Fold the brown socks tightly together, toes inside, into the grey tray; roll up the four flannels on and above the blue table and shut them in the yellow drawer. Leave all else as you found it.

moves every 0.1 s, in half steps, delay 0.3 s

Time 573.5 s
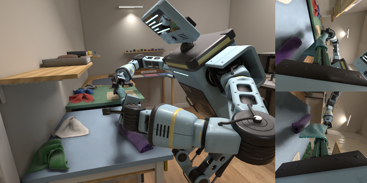C515 R471560470521512403535407496003e500525583 L482560419479512597531407519004e564554334

R460510465506502499500 L461510461501500496500
R463512463506502499500 L462510459
R465512462509502498500 L466510460501500496500
R468512460509502496500 L468510456501500496500
R468512458509502496500 L469512455499500496500
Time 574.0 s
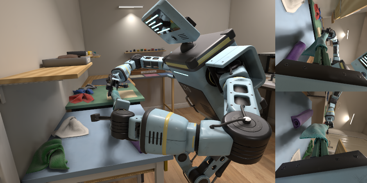C515 R462562463520516403535407492003e495524576 L473562411480512597529406518004e560555336

R470514457509502496500 L471514455499498494500
R471514455511502496500 L471514455
R471516455511504496500 L473514453501500496500
R470516457509504496500 L473516455499500494500
R472520457509502496500 L473520455500498492500
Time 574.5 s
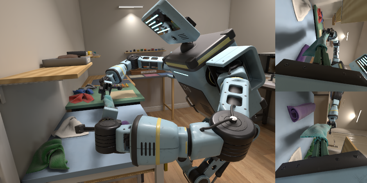C515 R454565452520523405532407484003e488523562 L465565399480513597526405518004e554556340

R472524457513502497500 L472524457498498491500
R474526460515504497500 L472528459498498491500
R473530462513504497500 L474532460498500491500
R474534466513502497500 L477534462498498491500
R481530474511502496500 L481528472498498491500
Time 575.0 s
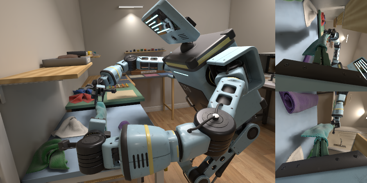C515 R446571439519533407528408473003e484523545 L457571387480515597520404519004e545556345

R488520479509502498500 L488520479
R494510491504502499500 L494512491499500496500
hold
hold
R500500500 L500500498500500500500
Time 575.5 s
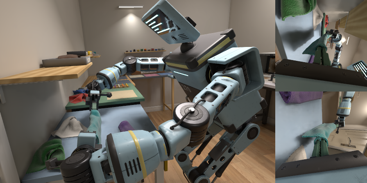C515 R441578432519541411525410465003e483526531 L452578379480517596514403520004e534554355

L500500498
hold
hold
hold
R500506500502500498500 L500506500
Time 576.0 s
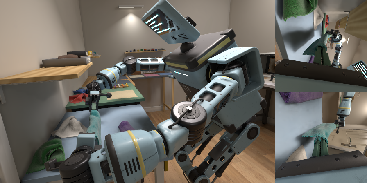C515 R441578432518540410525410464003e483526530 L452578379480517596513403520004e533554356

R500514502504502499500 L500512500500500498500
R502520502509502498500 L502518500499500496500
R503524503511502498500 L504524501499498494500
R508524502511502498500 L508524502499498494500
R514522503509504496500 L512520502497498493500
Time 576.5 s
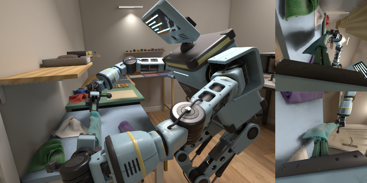C515 R441581432518543412524411462003e483526530 L452580379480518596512403520004e532555357

R517518506507504495500 L518518502497498493500
R521514507507502495500 L522514503499498494500
R522514505507502495500 L522514503499500494500
R520516504507502497500 L520516504499500494500
R520518504507502497500 L520518504499500496500
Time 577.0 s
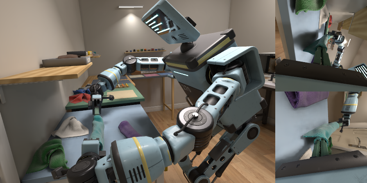C515 R444586433517549414520413455003e483525530 L455586379480520596507403522004e536558353

R520518504507502497500 L520518502497498495500
R520518504507502497500 L520518504
R519518506507502497500 L520516504497500495500
R519516506506502499500 L520516504
R520516504506502499500 L520516504
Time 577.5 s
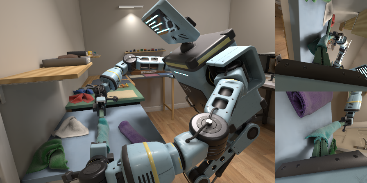C515 R450590434517553417517415449003e483523532 L461590381480523595502403523004e544561348

R520516504506500499500 L522516505500498498500
R520514504506500499500 L520514502
R518510504 L518510502500500498500
R512508502504502501500 L512508502
hold
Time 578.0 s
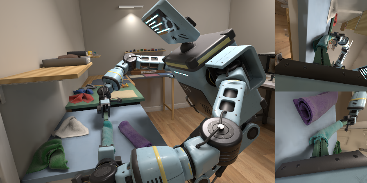C515 R455595435517557420516418445003e483521533 L466594382480524595500403524004e550563344

L502502500
hold
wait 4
R502502500
R502502500500500500510 L500502500500500500510
R500502500500500500505 L500502500500500500503
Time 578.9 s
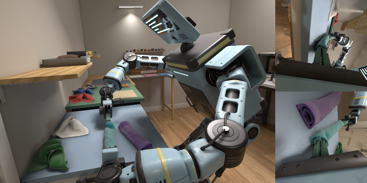C515 R457596435516559421516419443003e483520533 L469596382480524595499403524004e553563343

R500502500500500500504 L500502500500500498503
R500502500
hold
hold
L500500498
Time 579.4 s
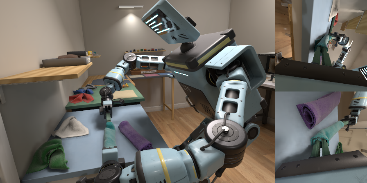C515 R458597435516559421516419443008e483520533 L469596382480524595499403524008e553564343

R499498504 L501500494
R498496508 L502500490
R498494510 L502498488
R498492510 L502498488
R498492512 L503498486
R498492512 L503496486
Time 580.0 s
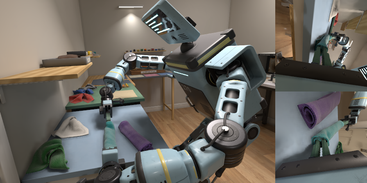C515 R457596437516559421516419443008e483520534 L469596381480524595499403524008e553563343

R498492510 L502496488
R498492510 L502496488
R498492510 L503496486
R498492510 L502496488
R498494508 L502498492
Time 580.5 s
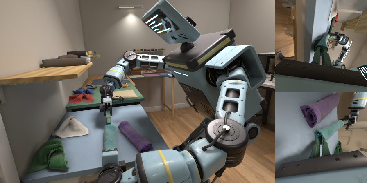C515 R457594439516559421516419443008e484518536 L470595378480524595499403524008e553563343

R499496506 L501498494
hold
hold
hold
hold
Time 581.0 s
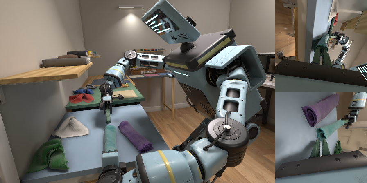C515 R456592441516559421516419443008e484517538 L470595375480524595499403524008e553562343

hold
L500500502
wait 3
R504496493
R507490487
R508486479 L500502500
R510484471
R513488468 L500502500
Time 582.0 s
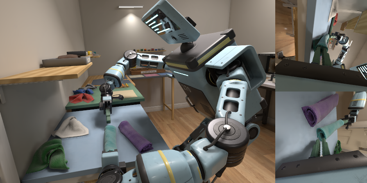C515 R456592441516559421516419443008e484516538 L470595375480524595499403524008e553562343

R511494466 L500502500
R509498465
R510500463 L500502500
R509502465
R507506467 L500502500
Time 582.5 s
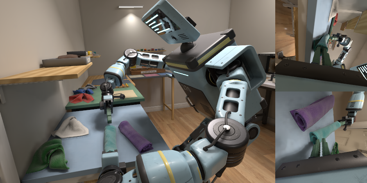C515 R459589433516559421516419443008e484514533 L470595375480524595499403524008e553562343

R506516473 L500504500
R504526480
R502526490 L500502500
R498518498 L500502500
R500510500
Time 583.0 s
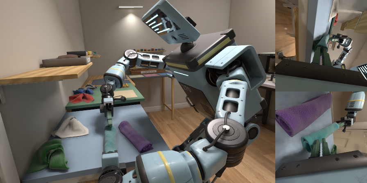C515 R462591424516559421516419443008e484517524 L470596375480524595499403524008e553563343

hold
hold
hold
R499500504
R498500508
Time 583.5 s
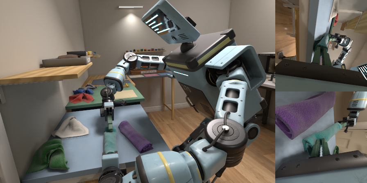C515 R462595423516559421516419443008e484519524 L470596375480524595499403524008e553563343

R495500513 L500500498
R494500517 L501500496
R496500520 L501500496
R496502520
R495502515 L501500496
R498500512
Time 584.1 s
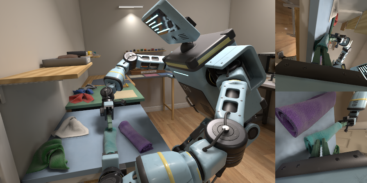C515 R461595426516559421516419443008e484519526 L470596375480524595499403524008e553563343

hold
R500500502
hold
hold
R501498496
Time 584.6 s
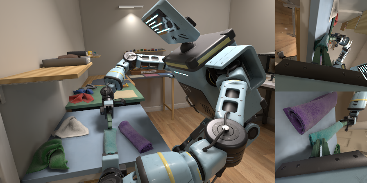C515 R460595429516559421516419443008e483519529 L470596374480524595499403524008e553563343

R502494490
R504494482
R505496478
R504502480
R504508482
R502512488
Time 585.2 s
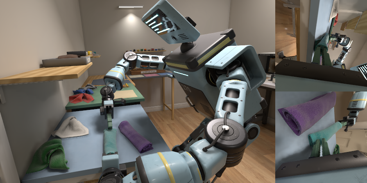C515 R461594426516559421516419443008e484518526 L470596374480524595499403524008e553563343

R501512496
hold
hold
R500502500
hold
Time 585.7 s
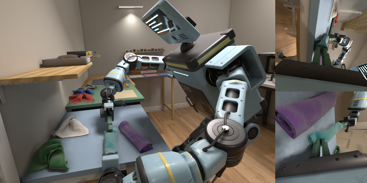C515 R462596424516559421516419443008e484520524 L470596374480524595499403524008e553563343

hold
R500502502 L500500498
R499502506 L501500496
R498502508 L501500494
R498502510 L502500492
R498502512 L502498490
R498502512 L502498492
R498502510 L501500494
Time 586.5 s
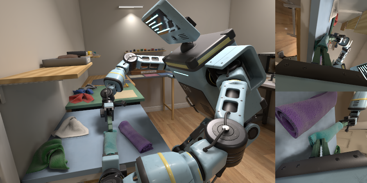C515 R461596425516559421516419443008e484520525 L471596374480524595499403524008e553563343

R497500505 L501500494
R497500503 L501500496
hold
hold
hold
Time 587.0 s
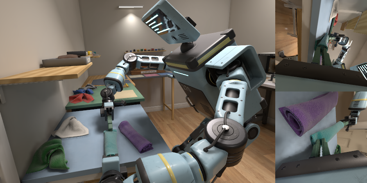C515 R461596427516559421516419443008e483520527 L471596372480524595499403524008e553563343

R499496504 L499500504
R499492506 L498500510
R498492510 L496500518
R498494512 L495500523
R498496512 L495500525
R498500510 L495500525
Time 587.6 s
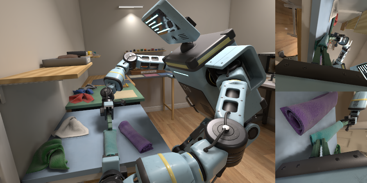C515 R460595428516559421516419443008e483520528 L471596372480524595499403524008e553563343

R498502510 L495500525
R498504512 L495500523
R498508508 L497500516
R499510504
R500508500
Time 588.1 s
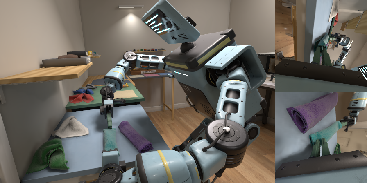C515 R460595431516559421516419443008e483519530 L469596379480524595499403524008e553564343

hold
hold
R500500500502500498500
hold
hold
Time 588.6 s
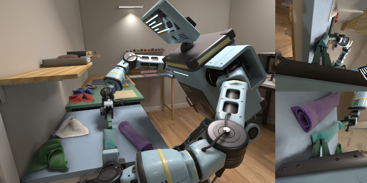C515 R460596432516559421516419443008e483520531 L469596381480524595499403524008e553564343

hold
R500502500
R500504500
hold
hold
R500502500
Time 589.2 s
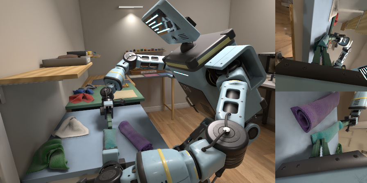C515 R460596432516560421515420442008e483519530 L469596381480524595499403524008e553564343

R500504500
hold
hold
hold
L500500500500500500503
hold
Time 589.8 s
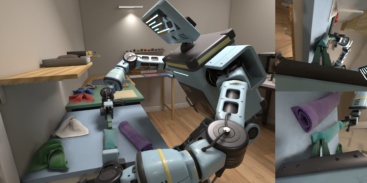C515 R460597432516559421515420442008e483520530 L469596381480524595499403524008e553564343

R500504500 L500500500500500500503
hold
L501502496
L500502492
L500500490
L502498488
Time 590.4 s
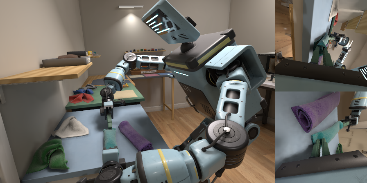C515 R460597432516559421515420443008e483520530 L469596381480524595499403524014e554564343

L503498486
L503498484
L503498484
L503498486
L502498488
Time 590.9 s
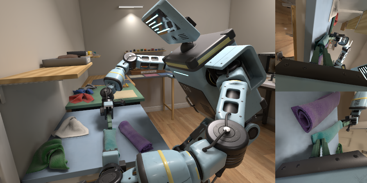C515 R460597432516559421515420443008e483520530 L470596378480524595499403524014e553564343

R500504500 L502500490
L501500494e497492497
hold
hold
hold
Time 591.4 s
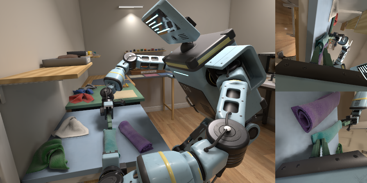C515 R460597432516559421515420443008e483520530 L471595375480524595499403524014e553563343

R500496502 L501500494
R499486506500500502500 L506498489
R497480514 L514496483499500504500
R497478524 L521494480498502508500
R495482534 L523494478498504512500
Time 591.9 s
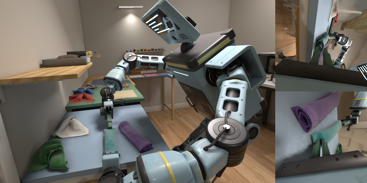C515 R459596432516559421515420443008e483520530 L471595374480524595499403524014e553562343

R496490536 L525494481498504512500
R496496538 L527494487497504514500
R500496537498498502505 L529494490496504518500
R504498538496494507500 L534496493495506522500
R507500534494492509500 L537496498495506523500
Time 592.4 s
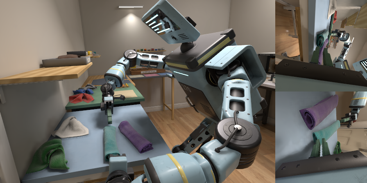C515 R458592440516559421516420443008e484516537 L477594368480524595508404526014e558561340

R510498529494492509500 L539496500495506523500
R513500525494492509500 L537496500495506523500
R510498519496494507500 L531498500496504518500
R508500512497496505503 L522500501498504512500
R505500505 L512500501
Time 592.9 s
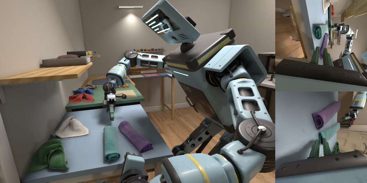C515 R460592449516557419524419447013e485516547 L486592367480524595529409529014e568560335

R502502502500498500495 L504502501500500502500
hold
L500500500
hold
hold
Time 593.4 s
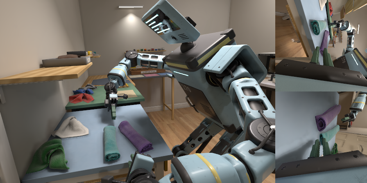C515 R462592452517556419529418450011e486517551 L490592368480524595537412530014e574559333

hold
R502496500499496506500 L502496500497504505500
R504490501499490514503 L505492503493506513503
R503486503500486520500 L509488504490508520500
R505482503499480526500 L511486504486510526500
R508482502498478528500 L511486506486512530500
R508482502498478530503 L511486506486512530500
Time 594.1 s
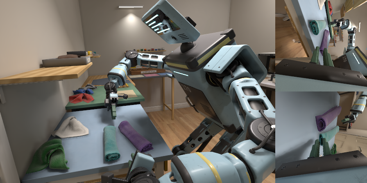C515 R462591452517556419534420451014e486516552 L491591368481526595541414531017e574559333

R508482502498478530500 L511486506486512528500e510482492
R508482502498478528500 L511486506484512527503
R506484501498478528500 L509486506484512529500
R506486501498478530503 L509486506486512530500
R506486501498478530500 L507488508486512528500
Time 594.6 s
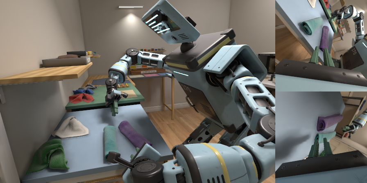C515 R464586452517560422563432462017e487512553 L494588370483533593565433536017e578555331

R506486501498478528500 L507488508486512530500
R506490501498478528500 L507490508484512529500
R506492499498478528503 L507490508484514527503
R506492499498478528500 L505492507486514526500
R506492499498476528500 L505492507486516526500
